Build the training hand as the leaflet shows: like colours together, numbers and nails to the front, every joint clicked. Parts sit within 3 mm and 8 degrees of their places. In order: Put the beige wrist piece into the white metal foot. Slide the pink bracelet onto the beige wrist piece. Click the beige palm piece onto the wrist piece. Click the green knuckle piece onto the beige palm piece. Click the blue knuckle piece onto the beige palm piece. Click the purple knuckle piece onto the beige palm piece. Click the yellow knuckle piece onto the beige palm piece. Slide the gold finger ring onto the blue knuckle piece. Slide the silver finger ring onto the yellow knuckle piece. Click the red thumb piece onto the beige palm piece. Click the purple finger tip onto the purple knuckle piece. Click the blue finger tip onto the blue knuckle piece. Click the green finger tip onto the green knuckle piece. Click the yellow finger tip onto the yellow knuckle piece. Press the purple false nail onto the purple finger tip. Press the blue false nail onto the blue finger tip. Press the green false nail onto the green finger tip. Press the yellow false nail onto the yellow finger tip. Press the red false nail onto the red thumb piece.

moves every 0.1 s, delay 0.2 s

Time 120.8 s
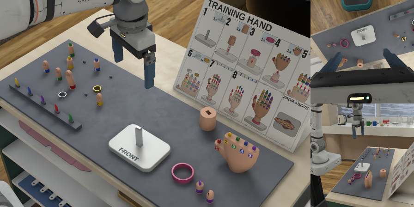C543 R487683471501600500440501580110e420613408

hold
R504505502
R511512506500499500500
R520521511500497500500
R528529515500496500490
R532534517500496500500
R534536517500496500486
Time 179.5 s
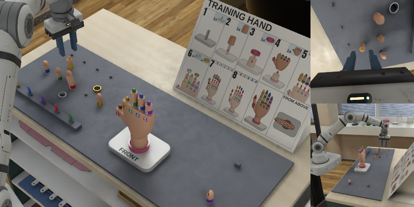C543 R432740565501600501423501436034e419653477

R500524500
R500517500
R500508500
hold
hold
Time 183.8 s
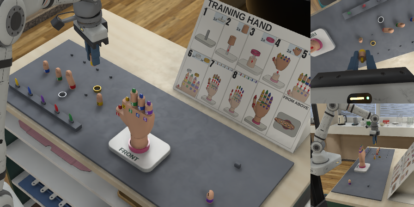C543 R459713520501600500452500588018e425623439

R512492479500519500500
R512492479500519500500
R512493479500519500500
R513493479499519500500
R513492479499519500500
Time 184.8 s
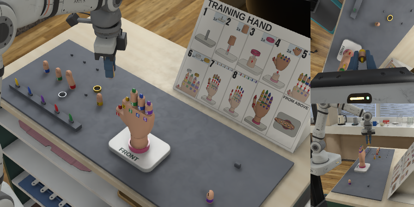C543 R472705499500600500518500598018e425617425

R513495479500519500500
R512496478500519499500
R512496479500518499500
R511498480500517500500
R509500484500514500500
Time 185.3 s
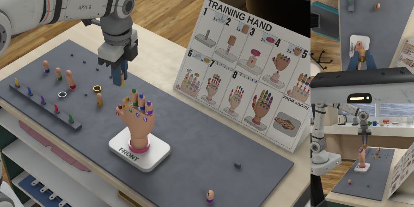C543 R478703487501600500551499586018e424616418

R507499490500510500500
R503499495
hold
R500500500
hold
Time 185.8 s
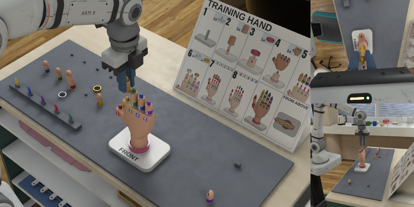C543 R482702481500600500566499575018e424615415

R500501500
R500507500
R500514500
R500515500
R500512500
R500510499
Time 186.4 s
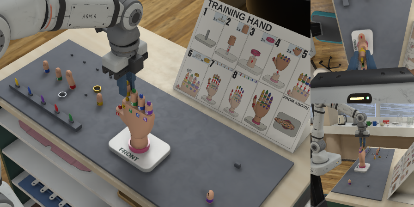C543 R482707481500600500566500575018e425615416

R500510500
R500510500
R500510500
R500511500
hold
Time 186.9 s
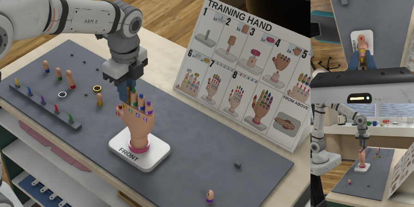C543 R482710481501600501566499575018e426616417

hold
R500504500
R500498500500500500500
R500497500
hold
hold
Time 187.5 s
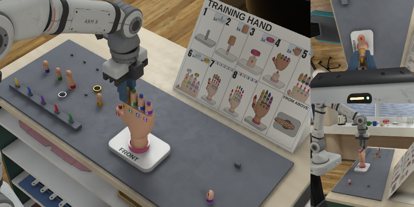C543 R482711481501600500566499575018e425616417

R500497500500500500513
hold
hold
hold
hold
hold
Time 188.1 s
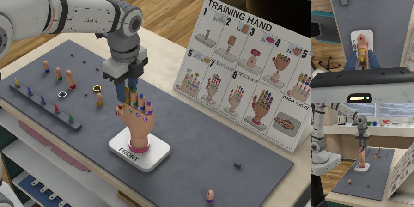C543 R482710481501600500566499575031e425615417

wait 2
R500491500
R499482501
R497479505
R494483511
R490498521
R486513530500500500503
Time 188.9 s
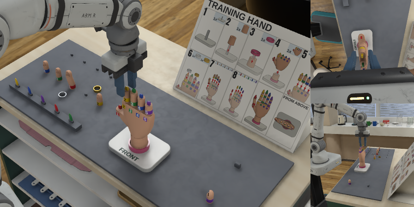C543 R481703483501600500566499575031e424615416

R484522537
R482525539500499500505
R481527540
R481527540501500500503
R482527540
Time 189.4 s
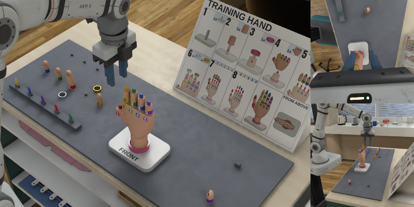C543 R473711500501600500565499576036e427619429

R481526539
R481526540
R481526540
R482526538500499501500
R483524535
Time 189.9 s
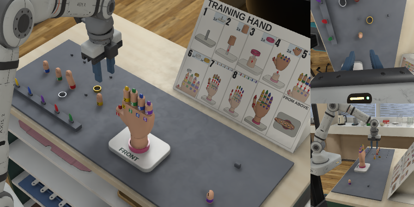C543 R463726522501600500565499576039e429628447

R487518528
R491512519
R496505509
hold
R500500500
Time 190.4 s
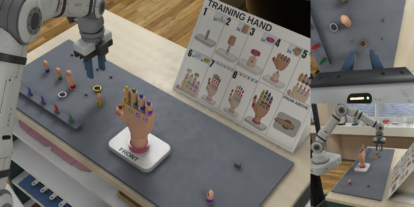C543 R456735536500600500565500576039e429635458

hold
R500501499
R500508499
R500517500
R500526500
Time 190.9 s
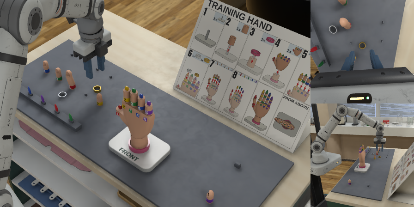C543 R456736537500600500565500576039e429636459

R500529500
R500524500
R500517500
R500512500
R500510500
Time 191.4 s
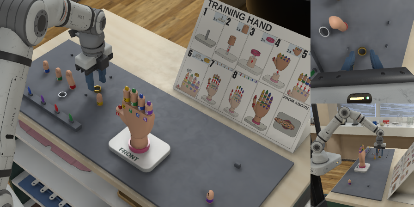C543 R456750537500600500565500576039e431641464

R500506500
hold
hold
R500499500500500500461
hold
hold
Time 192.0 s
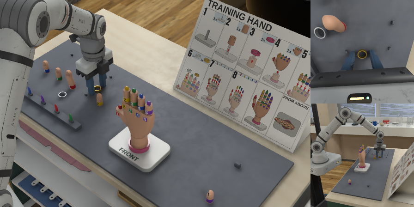C543 R456752537500600500565500576039e431642465

hold
hold
hold
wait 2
R500489499
R500476499
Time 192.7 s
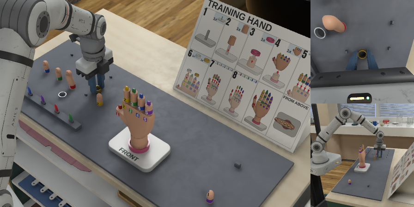C543 R456752537500600500565500576023e431642465

R502461495
R505453490
R510450482
R514453474
R518459467
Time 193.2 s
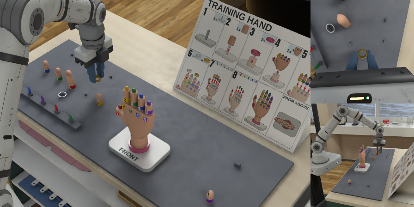C543 R458735534500600501565499576023e429633455

R521463463
R522466461
R522467460
R522467460
R522467460
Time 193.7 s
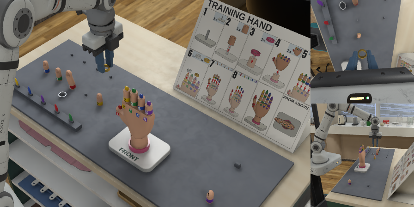C543 R467716517500600501565499576023e429624440

R523469459
R523472458
R525478456
R526483454
R525490456
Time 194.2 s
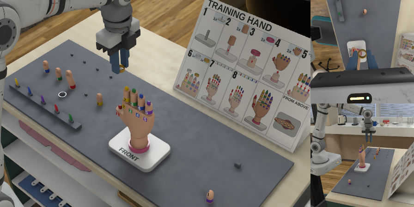C543 R479699495500600501565499576023e426617423

R522496461
R515505474
R508511486
R503509495
hold
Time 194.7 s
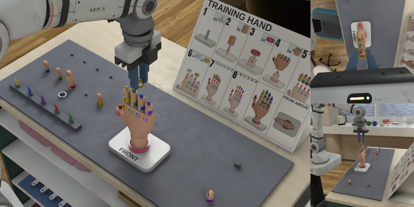C543 R490695474500600500565500576023e425615413

hold
hold
R500507500
R500514500
R500515500
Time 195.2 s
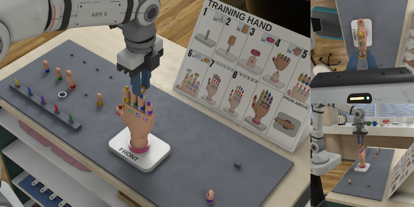C543 R491698473500600500565500576023e425615413

R500511500
R499510500
R500511500
R500515500
R500518500
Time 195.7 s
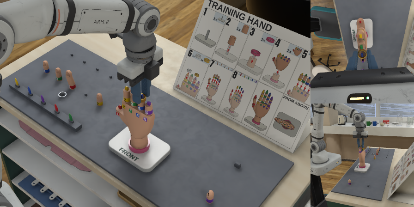C543 R491705473500600500565500576023e427615415

R500516500
R500512500
hold
R500501500
R500501500
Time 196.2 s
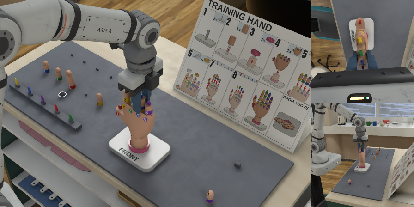C543 R491712473500600500565500576023e429616416

hold
R500501500500500500512
hold
hold
hold
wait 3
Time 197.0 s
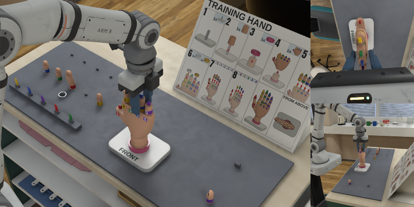C543 R491713473500600500565500576035e429616416

hold
R500490500
R500481500
R499473500500502500500
R497472502500503500500
R489479510500504500500
R479489519500505500500
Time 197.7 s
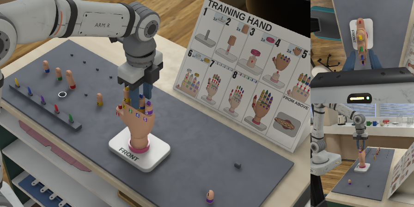C543 R491706473500600500566500575035e427615415

R471503528500507500500
R466514532500508500500
R464521533500508500500
R464523533500508500503
R464524532501508500500
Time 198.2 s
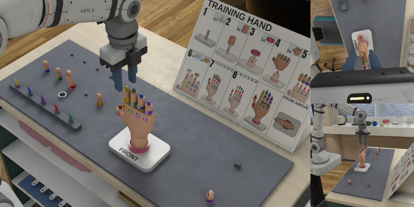C543 R477704486501600500574500567035e423615418

R465524533501508501504
R465523533501509501500
R465524533500509500500
R465524532500508500500
R465524533501508500500
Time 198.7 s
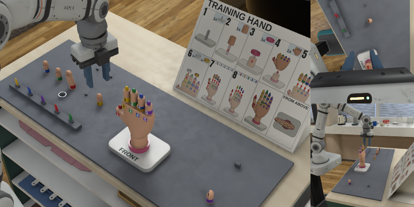C543 R460715502501600500583499556039e423618427

R465524532501508500500
R465523532501508501500
R466523532501508501500
R469522530500507500500
R475517523500506500500
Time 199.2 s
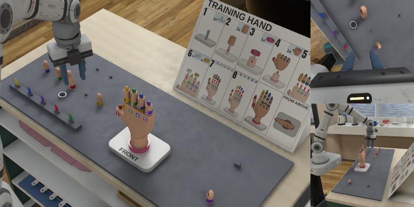C543 R441728520501600500591499542039e420623442

R483511515501504500500
R492505507
hold
hold
R500499500
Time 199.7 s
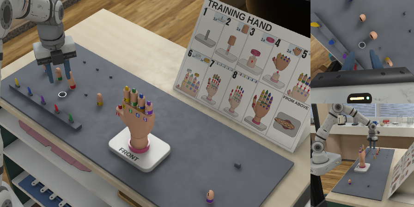C543 R430736530501600500594499534039e417629452

R500501500
R500508500
R500517500
R500525500
R500529500
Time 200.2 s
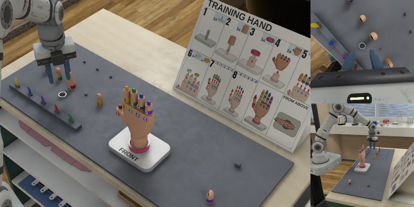C543 R430738530501600501594499534039e417630454

R500524500
R500517500
R500512500
R500510500
R500506500
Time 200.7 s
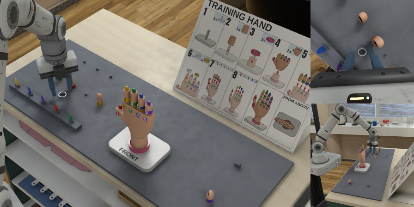C543 R430750531501600501594499534039e418634459

hold
hold
R500499500500500500461
hold
hold
hold
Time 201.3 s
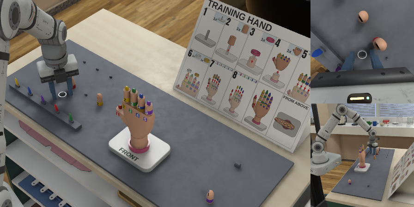C543 R430752531501600501594499534039e418635460

hold
hold
hold
hold
R500490499
R501478499500499500500
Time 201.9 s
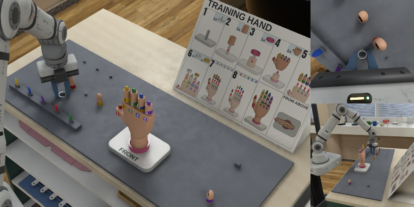C543 R430752531501600501594499534023e418635460

R503465497500496500500
R507458493500493500500
R514456487499492500500
R520458481499492500500
R525464476500492500500
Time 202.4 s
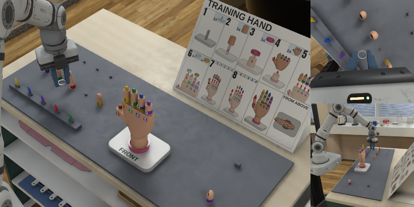C543 R433734527501600501591499542023e418627450

R529469471500492500500
R532472470499492500500
R533474469499491500500
R533475469500491500500
R533475469500492500500
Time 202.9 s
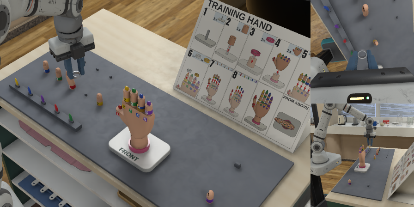C543 R449718513500600501583499556023e421620433

R533475469499492500500
R534475469499492499500
R534475469500492499500
R533476468500492500500
R533481469499492500500
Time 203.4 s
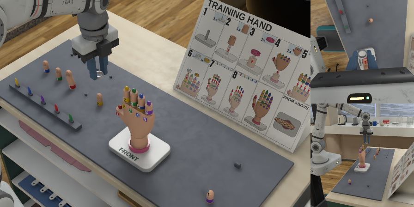C543 R467704495500600501574499568023e422616420

R532487471499493499500
R526493476499494499500
R518497483500496500500
R509500492500498500500
hold
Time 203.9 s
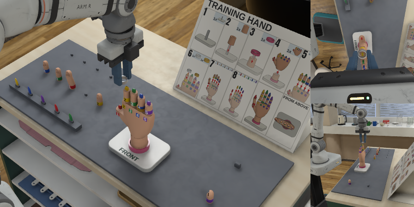C543 R481698482500600501565499576023e423615414

R500500500
hold
R500501500
R500507500
R499513500
R500513500
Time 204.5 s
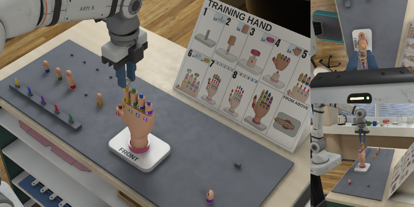C543 R482698481501600500565499576023e423615414

R500511500
R500510500
R500511500
R500514500
R500517500
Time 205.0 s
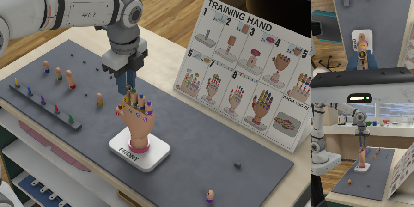C543 R482705481500600500565499576023e424615416

R500516500
R500511500
R500505500
hold
hold
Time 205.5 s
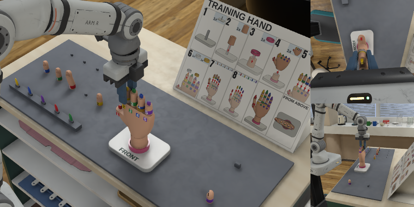C543 R482712481500600500565500576023e426616418

R500501500500500500512
hold
hold
hold
hold
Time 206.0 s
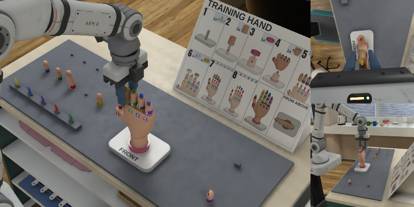C543 R482713481501600500565499576035e426616418

hold
R500491500
R499481500
R497475502
R494476507
R488488516
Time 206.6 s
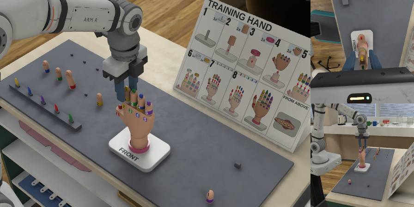C543 R482706481501600501565499576035e424615416

R481502525
R475513533
R472519537
R470521538
R470522539500500500503
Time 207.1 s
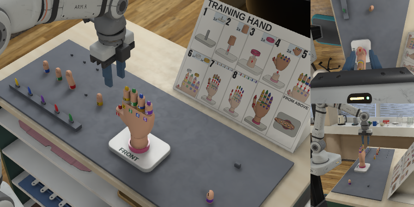C543 R473706493501600500565499576035e424616420

R470521539
R470521539
R470521538
R470521538
R471521539
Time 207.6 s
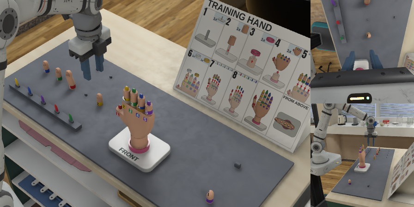C543 R456718514501600500565500576038e424621435

R471521538
R471521537
R473519535
R479515527
R486510518
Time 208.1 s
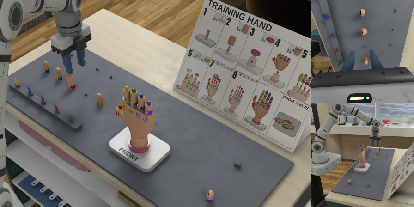C543 R441729535501600500565500576038e421629452

R493505509
hold
hold
hold
hold
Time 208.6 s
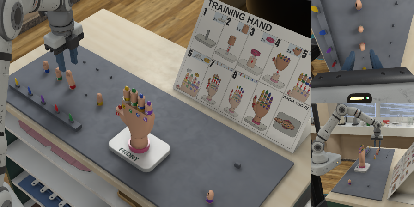C543 R436733542501600500565499576038e420635459

R500510500
R500522500
R500531500
R500532500
R500526500
